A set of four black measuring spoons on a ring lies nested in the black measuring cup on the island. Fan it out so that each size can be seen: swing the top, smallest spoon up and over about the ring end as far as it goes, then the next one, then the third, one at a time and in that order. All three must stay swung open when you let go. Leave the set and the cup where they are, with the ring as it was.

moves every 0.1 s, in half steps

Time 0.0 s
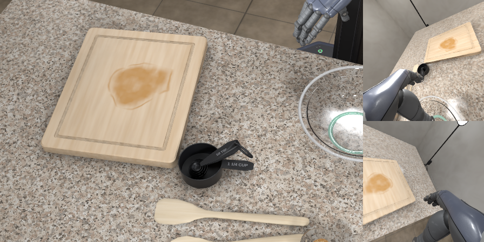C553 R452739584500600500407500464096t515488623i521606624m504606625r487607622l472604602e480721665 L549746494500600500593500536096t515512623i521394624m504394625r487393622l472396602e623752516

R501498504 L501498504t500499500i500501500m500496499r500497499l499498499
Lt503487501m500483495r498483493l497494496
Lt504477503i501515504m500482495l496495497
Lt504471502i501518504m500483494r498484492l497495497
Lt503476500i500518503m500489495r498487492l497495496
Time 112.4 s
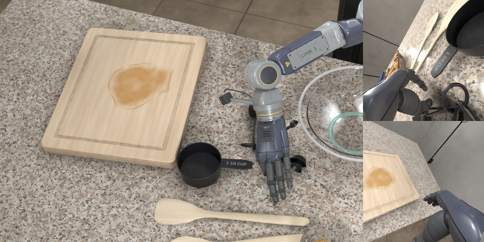C553 R452754584500600500407500464096t515488623i521606624m504606625r487607622l472604602e480736665 L521811444533594492525500597056t519467625i521431626m504361614r484366608l464380589e583757507

L510496514
L510498514
L512498513
L511498518
L512498519
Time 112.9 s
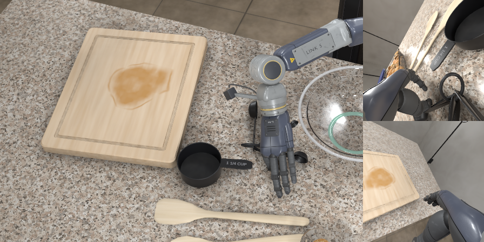C553 R452754584500600500407500464096t515488623i521606624m504606625r487607622l472604602e480736665 L524811447533594492525500597056t519467625i521431626m504361614r484366608l464380589e587757507

L512498519
L510496520
L510496520
L508498521
L506498519
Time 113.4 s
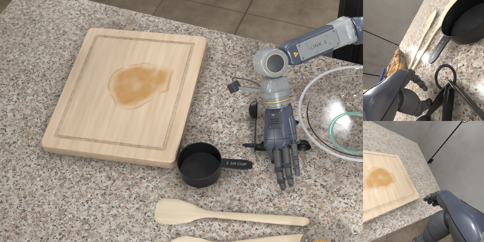C553 R452754584500600500407500464096t515488623i521606624m504606625r487607622l472604602e480736665 L526811452533594492525500597056t519467625i521431626m504361614r484366608l464380589e591757507

L505498517
L503498516
L501498512
L502498508
hold
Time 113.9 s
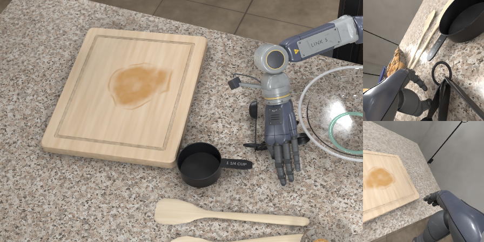C553 R452754584500600500407500464096t515488623i521606624m504606625r487607622l472604602e480736665 L527811455533594492525500597056t519467625i521431626m504361614r484366608l464380589e593758507

hold
hold
L505496511
L507496519
L506498521e504492499
L502498520e498492499
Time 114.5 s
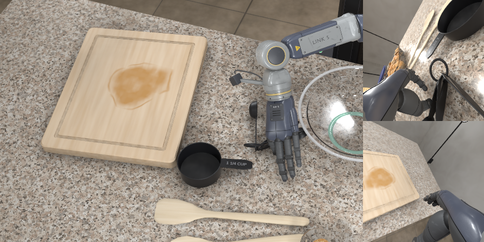C553 R452754584500600500407500464096t515488623i521606624m504606625r487607622l472604602e480736665 L528811458533594492525500597056t519467625i521431626m504361614r484366608l464380589e594757507

L500496521e496498499
L498498521e498504501
L496498522
L494498523
L493498521
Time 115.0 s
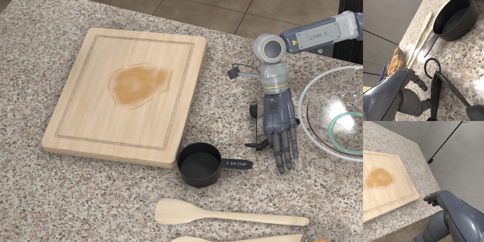C553 R452754584500600500407500464096t515488623i521606624m504606625r487607622l472604602e480736665 L526811463533594492525500597056t519467625i521431626m504361614r484366608l464380589e594757507

L493498521
L493498521
L491498519
L490498517
L492498515
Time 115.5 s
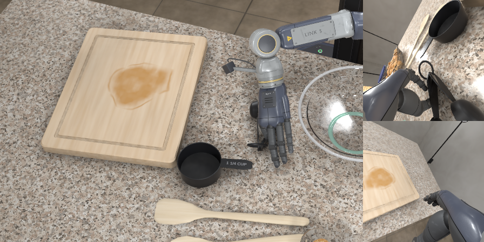C553 R452754584500600500407500464096t515488623i521606624m504606625r487607622l472604602e480736665 L524811467533594492524500597056t519467625i521431626m504361614r484366608l464380589e593758507

L491498513
L491498513
L493498510
L494496508
hold
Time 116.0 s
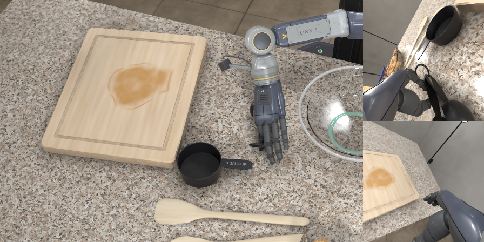C553 R452754584500600500407500464096t515488623i521606624m504606625r487607622l472604602e480736665 L521811470533594492524500597056t519467625i521431626m504361614r484366608l464380589e590758507

L501498504
hold
hold
L506496505
L510494505
L510490505
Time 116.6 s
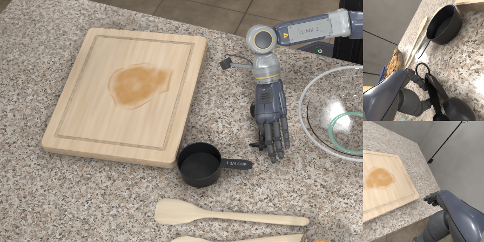C553 R452754584500600500407500464096t515488623i521606624m504606625r487607622l472604602e480736665 L523810470533594492525500597056t519467625i521431626m504361614r484366608l464380589e591758507

L510488505
L506478507498504501500e506486498
L502468506499508502500e514480498
L502460506501510504500
L502456506502512506500
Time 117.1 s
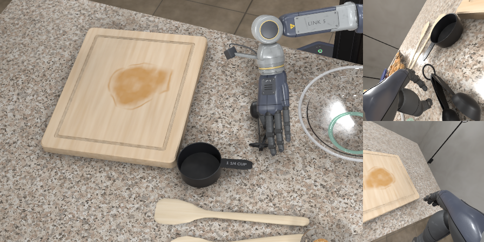C553 R452754584500600500407500464096t515488623i521606624m504606625r487607622l472604602e480736665 L523803471530595490530500595056t519467625i521431626m504361614r484366608l464380589e595755507

L494456502502522506500
L488462495504530507500
L483470490505534509500
L481478491505534509500e520498503
L486486494509532508500e520498503
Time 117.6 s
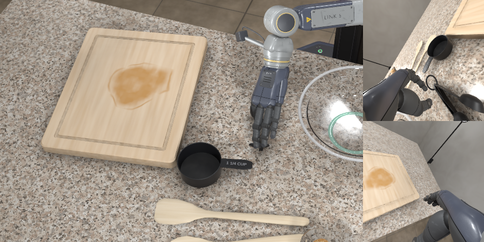C553 R452754584500600500407500464096t515488623i521606624m504606625r487607622l472604602e480736665 L519795469521597487554500584056t519467625i521431626m504361614r484366608l464380589e601753507

L493494496513530509500
L495498497515528510500
L496498499515528510500
L496498499515528510500
L496498499515528510500
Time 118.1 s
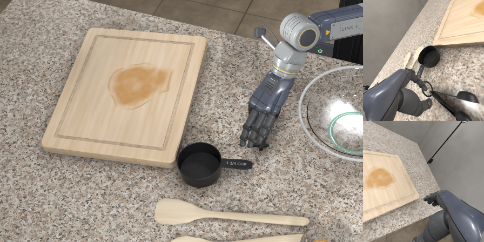C553 R452754584500600500407500464096t515488623i521606624m504606625r487607622l472604602e480736665 L517795468510599496575495566056t519467625i521431626m504361614r484366608l464380589e606757508

L496498501515528508500
L496498501513528509500
L496500501513528509500
L496500501515528510500e485508498
L496500501515530510500
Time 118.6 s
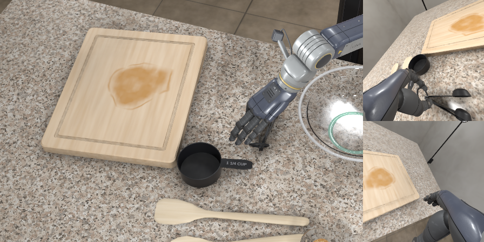C553 R452754584500600500407500464096t515488623i521606624m504606625r487607622l472604602e480736665 L515795468501599510592495540056t519467625i521431626m504361614r484366608l464380589e605761509

L498500501515530508500
L499502502515528508500
L498500501515528508500
L498500501515528508500
L496500501515528508500
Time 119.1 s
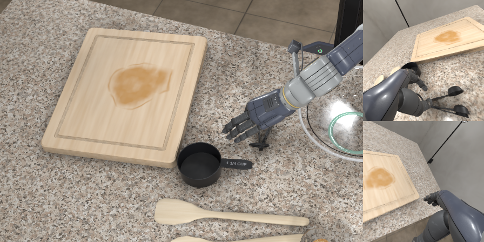C553 R452754584500600500407500464096t515488623i521606624m504606625r487607622l472604602e480736665 L514796468498597525599499513056t519467625i521431626m504361614r484366608l464380589e597763508

L498500499513528509500
L498502499513528509500
L498504501508518506500
L500510500
L503512495
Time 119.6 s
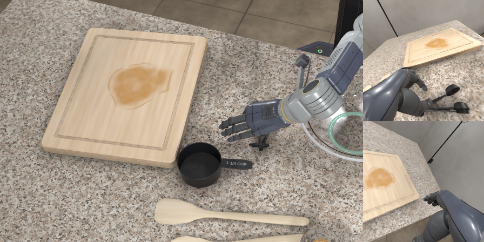C553 R452754584500600500407500464096t515488623i521606624m504606625r487607622l472604602e480736665 L513798467498594533600504496056t519467625i521431626m504361614r484366608l464380589e586761508

L503514495
L501510498
hold
hold
hold
Lt499501500i500503500m500503502r501502502
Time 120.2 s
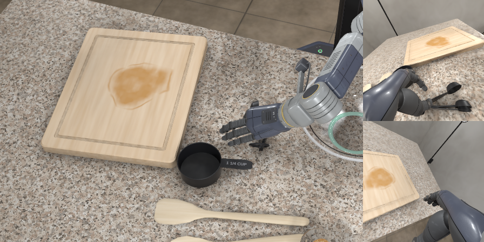C553 R452754584500600500407500464096t515488623i521606624m504606625r487607622l472604602e480736665 L513799466498594533600504497056t519467625i521431626m504361614r484366608l464380589e584761508

Lt498502500r502502502l502501502
Lr501502502l502501501
Lt499503500m499503502r500502502l500501501
Lt499503500m498503502r500502502l500501501
Lt499504501i500499500r500502502
Lt499504501m499503502r500502502
Lt499505501r500503502
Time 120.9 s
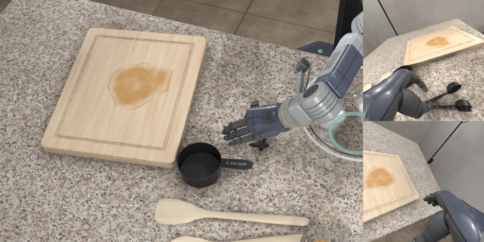C553 R452754584500600500407500464096t515488623i521606624m504606625r487607622l472604602e480736665 L513799466498595533600503497058t517473626i521434626m502367618r485370613l466382591e584761508

Lm500503502l500501501
Li500501500m500503502r500503502
Lt500502500r500503502
Lm500503502
Lt499508498i500501499m500518507r501510505l502505505
Lm500518507
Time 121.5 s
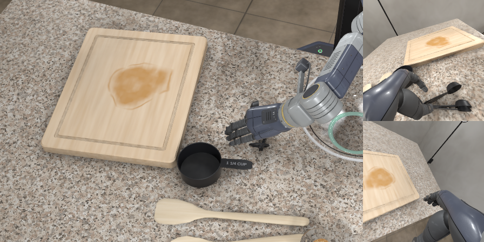C553 R452754584500600500407500464096t515488623i521606624m504606625r487607622l472604602e480736665 L513799466498595533600503497058t516479626i521435626m502376623r486378617l466384593e584761508

Lm501518506r501509504l502506505
Lm501519504r501507502l502507505
Lm501519503r500506501l502507505
Lm500519501r500505501l502506504
Lm501519500r500506501l502506504
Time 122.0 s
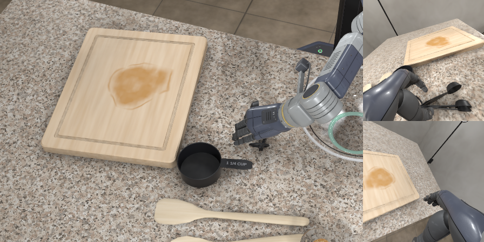C553 R452754584500600500407500464096t515488623i521606624m504606625r487607622l472604602e480736665 L513799466498595533600503497048t515484624i521435625m503408631r487391622l470394602e584761508

Lm501498497r501505500l502504502
Lm501507498r500505500l502508504
Lm500518496r500505500l501507503
Lm500517497r500506500
Lm500514497r500506500
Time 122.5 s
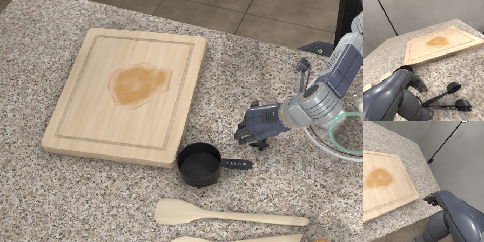C553 R452754584500600500407500464096t515488623i521606624m504606625r487607622l472604602e480736665 L513799466498595533600503497037t515485624i521435625m504429627r487400622l472405607e584761508

Ll501502501
Lr500502500l501502501
hold
Ll500499500
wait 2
L504506501501498502500
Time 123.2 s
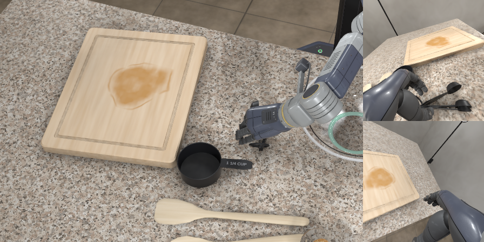C553 R452754584500600500407500464096t515488623i521606624m504606625r487607622l472604602e480736665 L513799466498595533600503497034t515484624i521435625m504435625r487404622l472405607e584761508

L506514500503498503500
L504522501
L501526504
L500528506
L500526506
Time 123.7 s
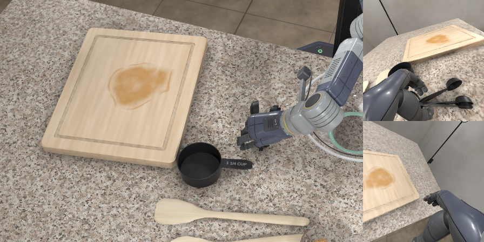C553 R452754584500600500407500464096t515488623i521606624m504606625r487607622l472604602e480736665 L513806466496594534600505498034t515484624i521435625m504435625r487404622l472405607e584765508

L500522506
L499518504
L499514504
L501508504
L501502504
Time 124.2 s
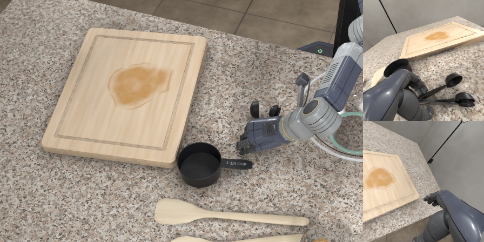C553 R452754584500600500407500464096t515488623i521606624m504606625r487607622l472604602e480736665 L513811466496594534600505498034t515484624i521435625m504435625r487404622l472405607e583767509

hold
L501498504
hold
Lt499496500i501501500m500501500r500503500l499501501
Lt497498500l499500500
Lt497498500m500501500r500503500l499500500
Lt498498500i500501500m500501500r500503500l499501501
Lm500501500r500503500l500502501
